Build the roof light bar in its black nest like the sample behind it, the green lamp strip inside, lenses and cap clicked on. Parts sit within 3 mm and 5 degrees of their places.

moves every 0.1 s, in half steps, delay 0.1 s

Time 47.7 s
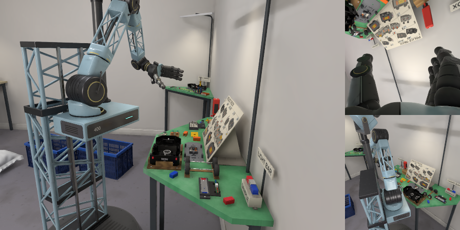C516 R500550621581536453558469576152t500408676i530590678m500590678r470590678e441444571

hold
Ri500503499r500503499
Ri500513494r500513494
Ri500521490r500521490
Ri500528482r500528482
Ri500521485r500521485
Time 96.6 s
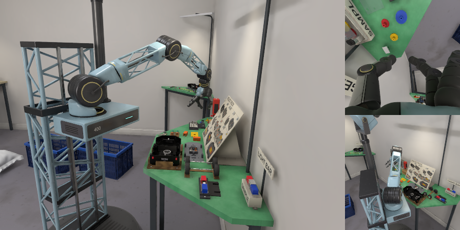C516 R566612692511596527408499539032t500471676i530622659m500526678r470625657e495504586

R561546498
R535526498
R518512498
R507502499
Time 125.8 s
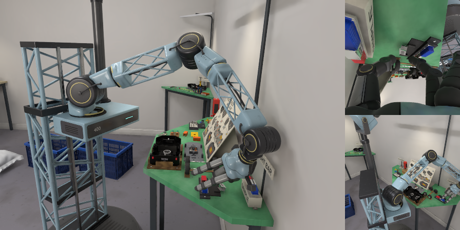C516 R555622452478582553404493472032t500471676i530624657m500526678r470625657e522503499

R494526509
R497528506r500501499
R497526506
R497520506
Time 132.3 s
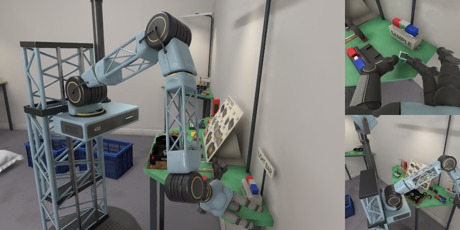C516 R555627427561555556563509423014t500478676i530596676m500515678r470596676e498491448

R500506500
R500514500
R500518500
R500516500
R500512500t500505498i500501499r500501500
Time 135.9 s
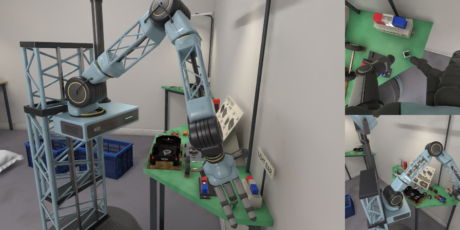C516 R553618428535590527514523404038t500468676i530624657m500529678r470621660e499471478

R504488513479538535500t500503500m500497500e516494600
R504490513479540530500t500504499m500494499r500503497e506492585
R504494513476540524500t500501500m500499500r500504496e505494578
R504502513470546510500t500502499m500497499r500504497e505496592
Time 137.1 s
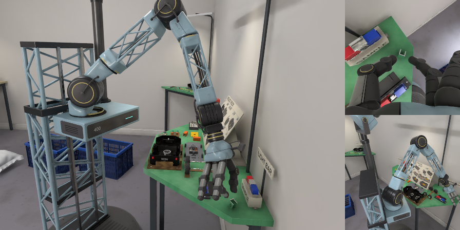C516 R554620433525587458430486430030t500472675i530624657m500526678r470624657e499464515

R503508508483524480500e490490436
R500512508480528475500
R500512508480528472500
R501512510481524473500
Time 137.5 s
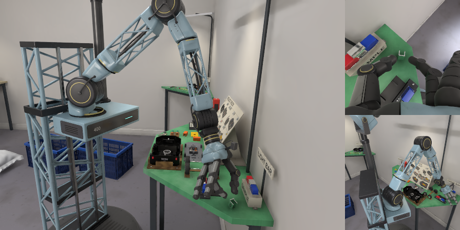C516 R554622434529577442417490445030t500473675i530624657m500526678r470624657e497462504

R501510507486518477500
R500506503491510486500
R499504501496504493500
hold
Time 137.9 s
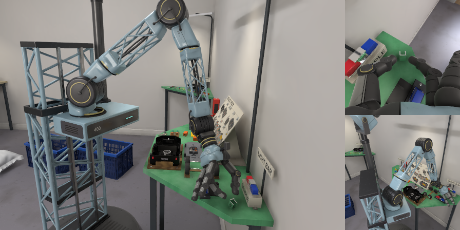C516 R555623435532567433411497455030t500473675i530624657m500526678r470624657e501467503

hold
hold
R501502493499498501500
R503506486497498503500
R504514484
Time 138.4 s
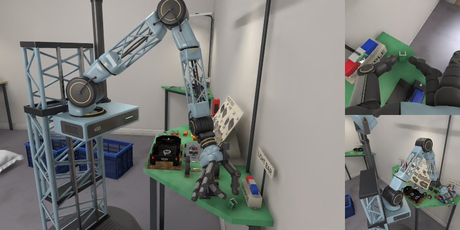C516 R555623435532566433411497455030t500473675i530624657m500526678r470624657e502467503

R503522489
R503526491
R503526491
R504520493
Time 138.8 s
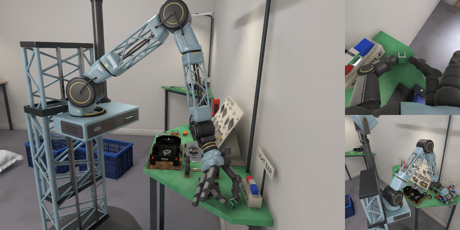C516 R556627432532566432411496455030t500473675i530624657m500526678r470624657e505471501

R501514496
R500508497
Rm500498500
Rt500504501m500494500
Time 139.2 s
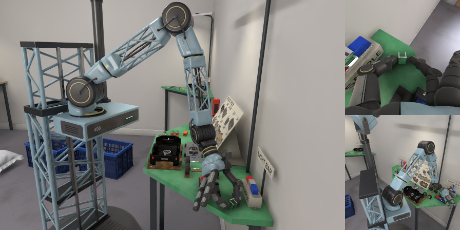C516 R556630431532566432411496455030t500473675i530624657m500526678r470624657e507474500

R501504499
R500504500501500501500m500494500
R499504499t500505500m500494500
Rt500506500m500494500
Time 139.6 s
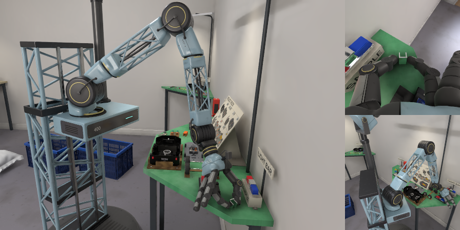C516 R557630431532566432411497454022t500475676i530624657m500520678r470624657e506474500

Rm500494500
Rt500502499m500498499
Rt500508497i500499501m500488495r500497502
Rt500515493i500495504m500478489r500493506
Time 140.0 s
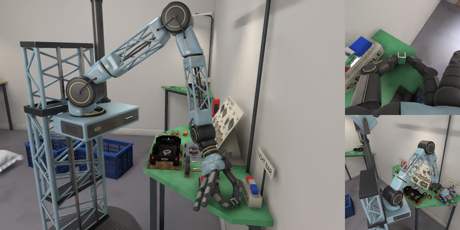C516 R557630431533566433411497454017t500476677i530624657m500517679r470624657e506474499

Rt500521491i500491507m500472485r500493506
R496498501i500492507m500473487r500492506
R496490504i500492506r500492506
R496480507t500517494i500492506m500476489r500492506
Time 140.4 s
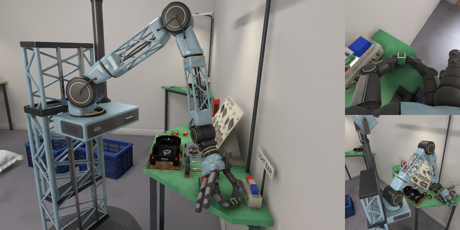C516 R556630431532566433411497454013t500478675i530617663m500515677r470617663e506474500

R496472507t500511497i500492505m500484494r500492505
R494470509t500509497i500492505m500488495r500492505
R496472507i500492505r500492505
R497480506i500492505r500492505
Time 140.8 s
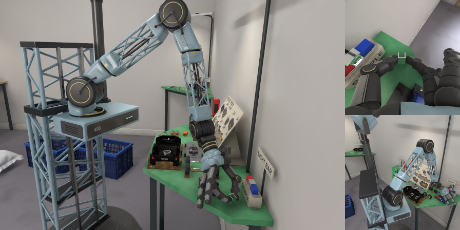C516 R555625433532567433411496454014t500478676i530608670m500515678r470607670e503469501

R497490503t500509497m500487495r500492504
hold
hold
Rr500496501
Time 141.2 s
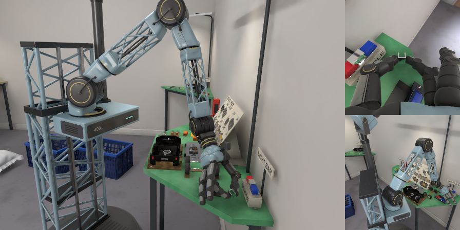C516 R555622434532567433411496455015t500478676i530600675m500516678r470597675e501467502

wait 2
R496486507497492509500
R492474514496482518500
R489468520496470533500t500510496m500486494e471466538
R486474520495460542500t500512496m500483493r500501500e472470545
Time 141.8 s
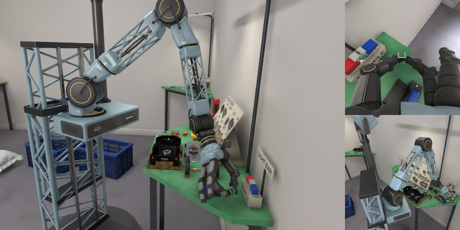C516 R554620435532567433414490450015t500478676i530600675m500516678r470594676e499465505

R486480523495454548500t500514495m500480491e478476548
R483488523495454548500t500516494m500476489e485484550
R486494520496454544500t500518493m500474488e490492552
R486500517496454541500t500519492m500472486e495500554
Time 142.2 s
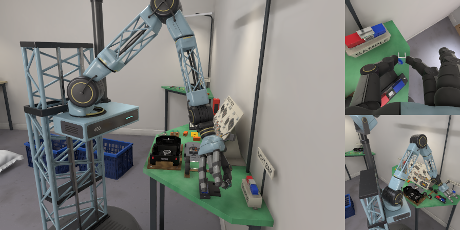C516 R551616439528575440441464428014t500478676i530600675m500516678r470595676e495459514

R487500516496458538500e499506558
R490500513497468528500e502508549
R494500509499478518500e502508538
R493500507499482516500
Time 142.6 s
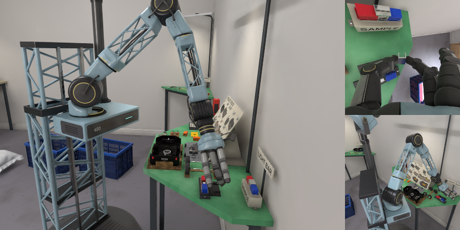C516 R549616443524580445475451417013t500479675i530600675m500516678r470595676e494460524

R494500506499484516500t500516494m500475489r500499501
R496500507499484513500t500510496i500499500m500483493r500498501e507518549
R497504506499482513500t500508497m500486495e513532566
R493502504499480516500m500487495r500499500e515550593
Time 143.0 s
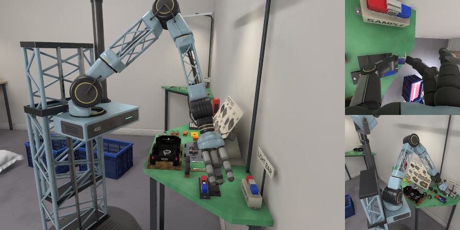C516 R548616444522582448490448415014t500479675i530600675m500516678r470595676e495463534

R489500514497466525500t500509497i500498501m500486494e510550592
R480498520499450538500t500511496i500497501m500482493r500501499e500532565
R479496521499440544500t500510497m500485494r500501500e494506528
R482500521500436542500t500511496m500483493e492492503
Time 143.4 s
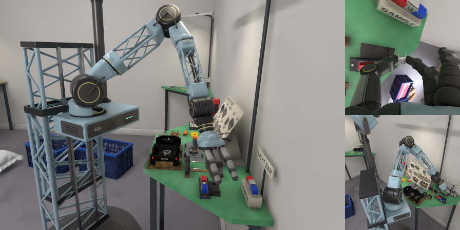C516 R546616447520585452520449417014t500478676i530598675m500516678r470593677e496470549

R482500521502434541500t500513495i500498500m500480491
R480498523503434540500t500515494m500477489
R482498521504434538500t500517493m500474488
R483498523506432537500t500519492m500472486
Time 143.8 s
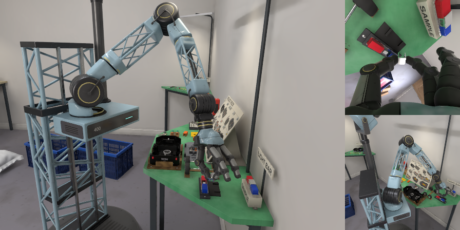C516 R542616452513591460569463438014t500478675i530594676m500515678r470594677e494467547

R485500521509434534500
R485500518509440531500e493480468
R487510513507452524500t500518493e501492473
R492518511506464517500
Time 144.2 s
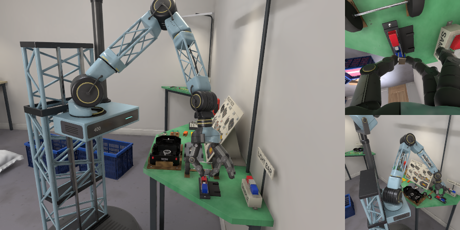C516 R538616456507595469596486477013t500478675i530594676m500515678r470594677e492462540

R496518507504478510500
R499510501
R500506500501498501500t500517494m500474488
Rt500511496i500499501m500483493r500499500
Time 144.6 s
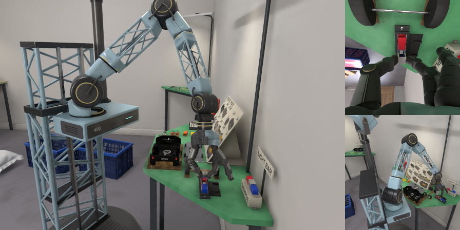C516 R537619458503596473600495495013t500478675i530594676m500515678r470594677e493462536

Rt500508497m500487495
R500498500i500500501
Rr500501500
Ri500501500
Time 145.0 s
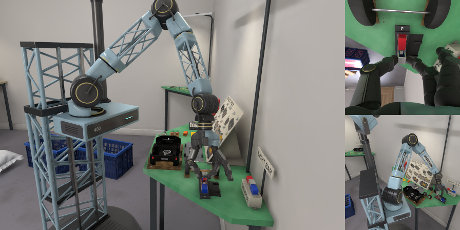C516 R537619458503596473600495495015t500478675i530594677m500516678r470593677e493462536

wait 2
R499502499499500496500
R499504496497498494500
R497508497
R500512500
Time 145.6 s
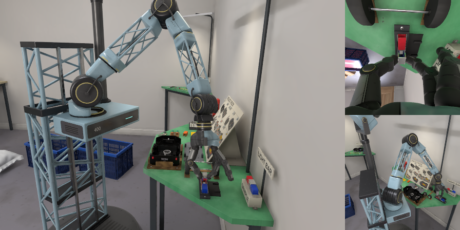C516 R537620458505596472600493495015t500478675i530594677m500516678r470594677e493461534

R500512500
R500510497
R499508496
R500506494
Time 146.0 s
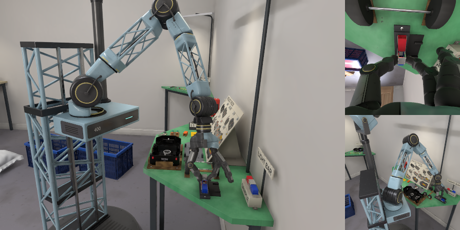C516 R537622457506596472600493495015t500478675i530594677m500516678r470594677e494462533

R499502496496500499500
R499502499492500500500
R499504501487500501500t500509497m500485494
R500504503484500501500m500487495
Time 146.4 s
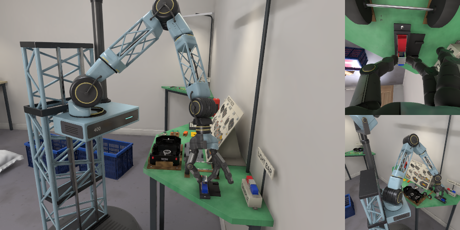C516 R537623457506595470600492496015t500478675i530594677m500516678r470594677e495463535

R500504503483500500500m500485494
R499504504483500500500t500511496m500482493
R499506504484500501500t500513495m500480491
R500506503484500501500t500515495m500477490
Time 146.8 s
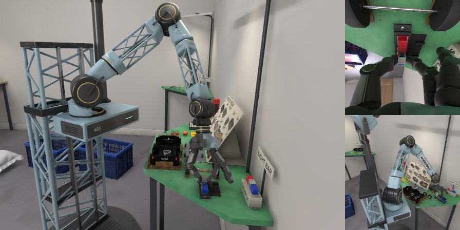C516 R537623457506591460600492496014t500478675i530594677m500516678r470594677e496470548

R499506501487500501500t500517494m500474488
R499506501t500515495m500477490
R500508500497500500500t500513495i500499500m500479491
R500508500t500508498m500487495r500499500
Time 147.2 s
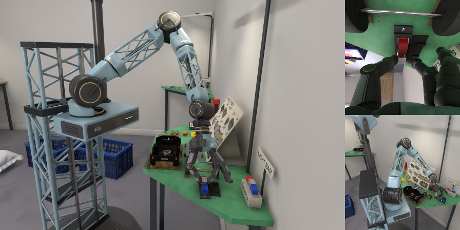C516 R537624458505588452600493497014t500478675i530594677m500516678r470594677e497477558

R500508500t500509497m500485494
R500506500503500500500t500508498m500487495
R501504499i500501500r500501500
hold
